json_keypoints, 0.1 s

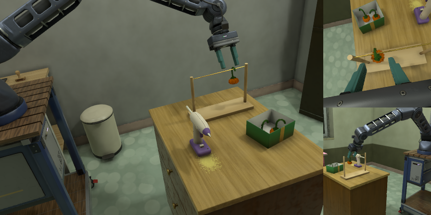R 1070 -269 911, 1 -53 -85, -100 -3 0, 49. Camera 598 -1128 1308, 17 85 -50, 95 -27 -13
{"arm": {"points": [1068.4, -205.0, 1012.9, 1104.4, -267.8, 911.2, 1035.5, -270.0, 911.5]}}

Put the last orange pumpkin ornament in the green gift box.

{"arm": {"points": [1068.9, -205.4, 997.2, 1103.7, -270.5, 896.5, 1034.7, -270.6, 896.4]}}
